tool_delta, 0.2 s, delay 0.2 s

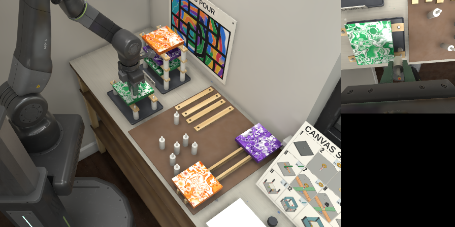R -139 957 885, 1 100 0, 59 -1 -81, 20. Base. Camera 1919, 0 78 63, 100 0 0

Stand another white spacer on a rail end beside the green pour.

R548409482501500500480 B500500500
